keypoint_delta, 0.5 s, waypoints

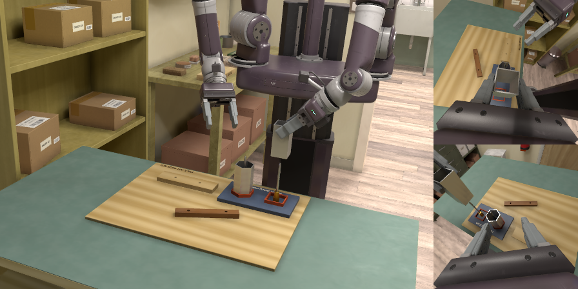R 41 479 1358, 18 67 -72, -97 -1 -24, 66. L 205 450 1252, -67 69 26, 37 1 93, 47. Camera 1544, 2 37 93, 100 -6 0

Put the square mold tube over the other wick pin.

R500500500 L501580497498500491503500508
